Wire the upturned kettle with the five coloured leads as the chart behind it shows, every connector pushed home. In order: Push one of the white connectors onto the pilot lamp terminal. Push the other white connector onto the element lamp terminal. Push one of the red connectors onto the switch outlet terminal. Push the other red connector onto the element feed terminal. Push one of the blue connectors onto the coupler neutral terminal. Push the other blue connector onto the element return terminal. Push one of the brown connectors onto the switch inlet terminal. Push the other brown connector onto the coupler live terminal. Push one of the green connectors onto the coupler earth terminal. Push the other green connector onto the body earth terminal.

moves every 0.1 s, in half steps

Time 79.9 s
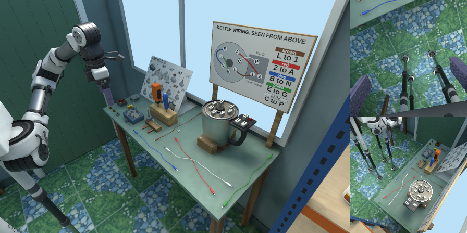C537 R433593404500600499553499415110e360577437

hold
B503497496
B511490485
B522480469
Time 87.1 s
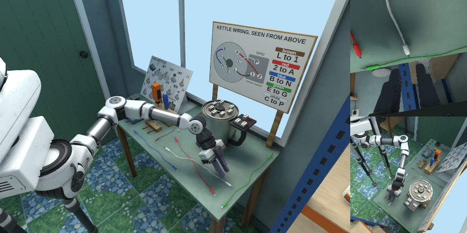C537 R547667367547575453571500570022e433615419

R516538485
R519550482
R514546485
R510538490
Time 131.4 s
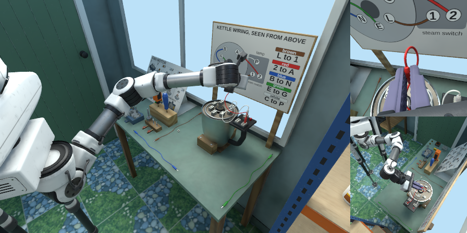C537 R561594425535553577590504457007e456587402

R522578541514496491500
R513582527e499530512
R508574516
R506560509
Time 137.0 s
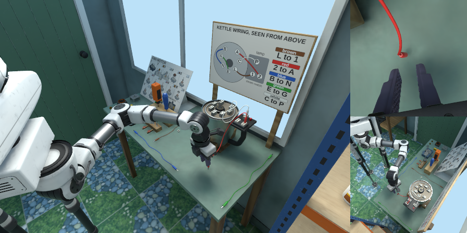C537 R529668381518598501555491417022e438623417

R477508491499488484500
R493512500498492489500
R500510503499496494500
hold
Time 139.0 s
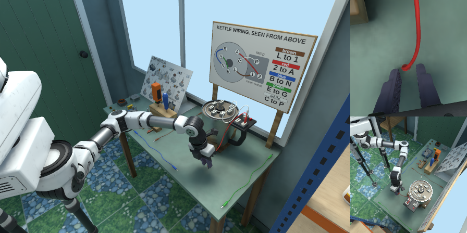C537 R532675384528596495568477431022e432632418

R510508507
hold
hold
R498498499500500500478
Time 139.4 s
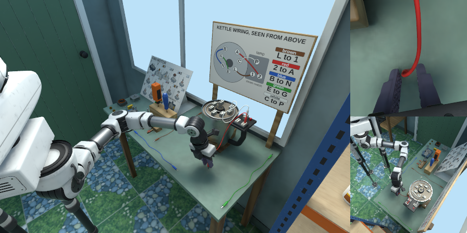C537 R533676385528596496568477431022e433633418

hold
hold
hold
hold
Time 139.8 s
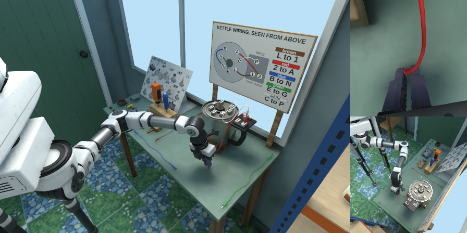C537 R533676385528596496568477431008e433632418

hold
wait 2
R500478500
R503454502
R511428508e514468501
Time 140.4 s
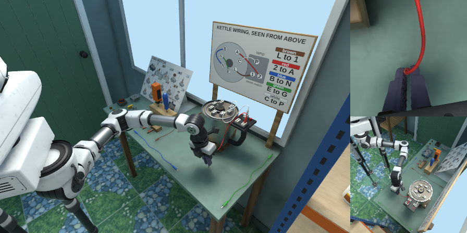C537 R533672385528596496568477431007e433630418

R519414514
R525404521
R528398526
R530396530506500499500
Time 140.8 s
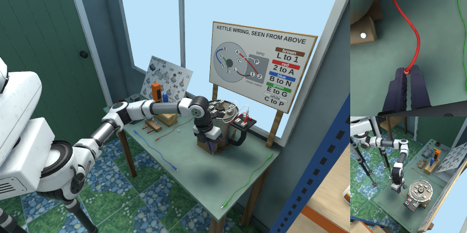C537 R537655388527596495568477431007e438620417

R531396533511498498500
R531396535514498498500
R530396537512498497500
R530398540514498498500
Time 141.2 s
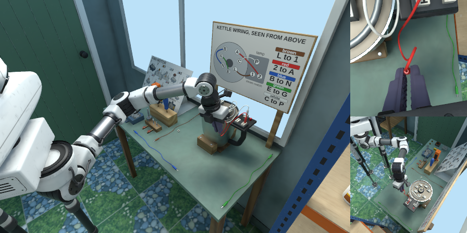C537 R544631396528596503569482430007e445606414

R531400543514498498500
R531400545517498498500
R530402547517496498500
R532404551517496498500
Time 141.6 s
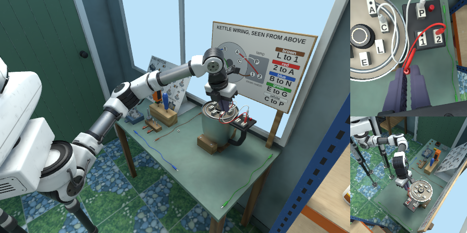C537 R550611406529595514570489429007e451592407

R534408558518498496500
R536418569521498495500
R539436579522496497500
R540486580518496499500
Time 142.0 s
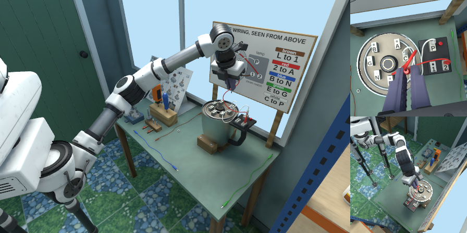C537 R558594419531591527571497430007e459582398

R540538574514498498500
R530576560
R520590540
R512586521e494550528
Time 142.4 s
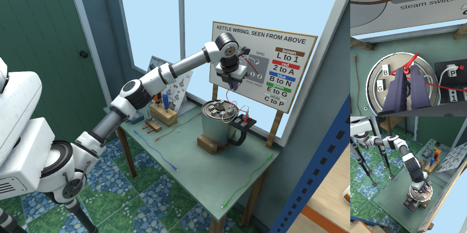C537 R564605431531589533572500431007e463587398

R509576512e497546525
R507562508
R505550506
R502530504
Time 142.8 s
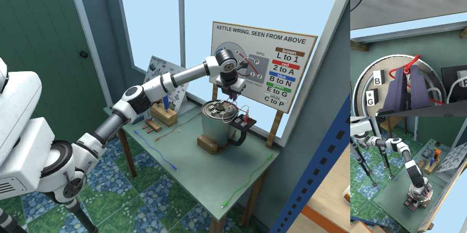C537 R565619433531589533572500430007e462595402

hold
hold
hold
R500502500503500500500
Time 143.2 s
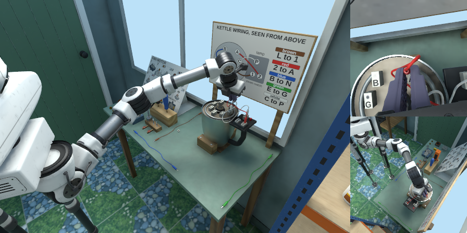C537 R565620433531589533572500430007e462596402

R500506497504500498500
R500510497505500496500
R498510499
R500508500
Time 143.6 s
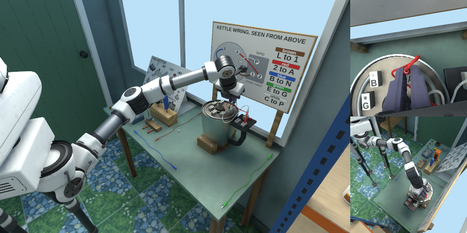C537 R565622433533588535572501430007e460597404

R499508502
R500508500
R499512502
R502516501
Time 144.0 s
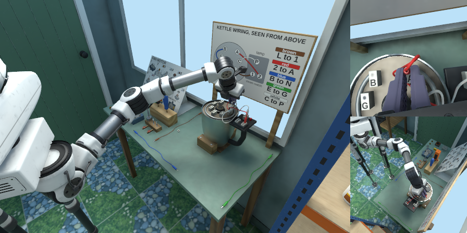C537 R565622433533587535572501430007e459597404

R500520503
R503524502
R502522504
R502520504
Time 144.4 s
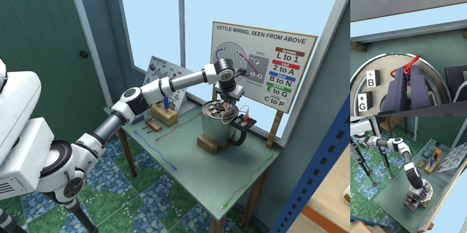C537 R565624433533587535572501430007e459598405

R502524504
R503528502
R503532502
R502534504
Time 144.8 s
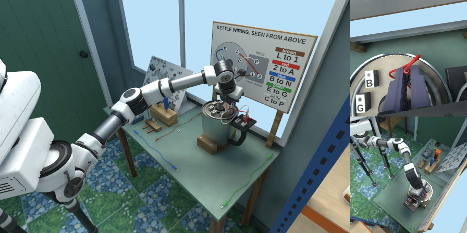C537 R565626433534587536572501431007e458599405

R502534504
R502540504
R502544504
R502550504
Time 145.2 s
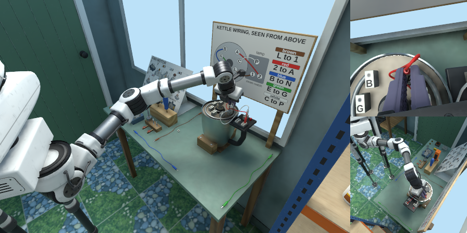C537 R565626433535586537572500430008e458599406

R503506502499500502500
R503506502496500505500
hold
hold
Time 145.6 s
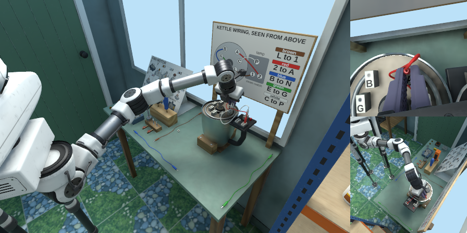C537 R565626433533587536572501431007e459599405

hold
hold
R502502501500500500500
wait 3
R500500500500500500500
hold
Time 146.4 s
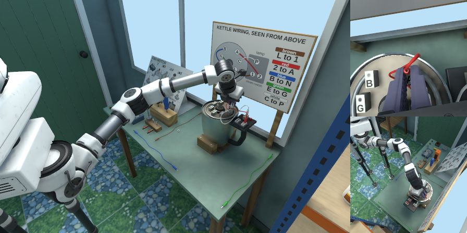C537 R565626433533588535572501431007e459598405

hold
hold
R500500500500500500512
hold
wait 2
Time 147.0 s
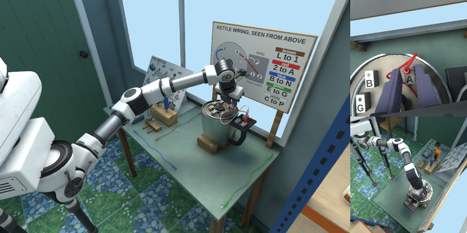C537 R565626433533588535572501431020e459598405

R500500500500500500503
R498486499
R495466496
R487442490494496501500
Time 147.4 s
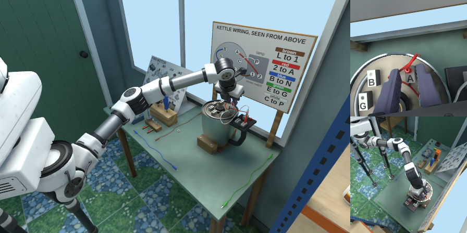C537 R565624433533588535572501431022e459597404

R478424483487490500500
R464420478480482500500
R450424473477478501500
R437444471474474501500
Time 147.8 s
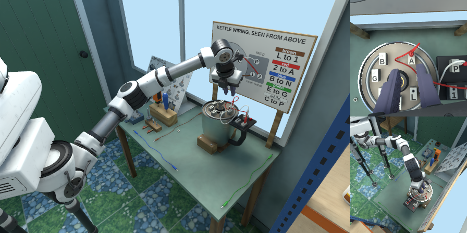C537 R558607429529592528579493439022e458589402

R433466470472474501500
R428490469472474501500
R427506468472474501500
R425520470472474501500
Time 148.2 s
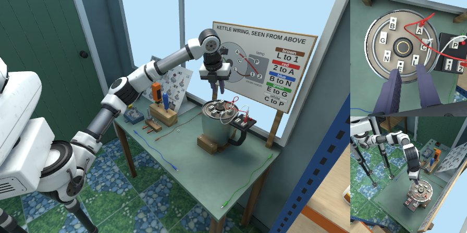C537 R544603422525596515589483457022e448588407

R424528471472474501500
R423538473470474503500e427524535
R424544471470474503500e419526532
R424552471470474503500e413520527
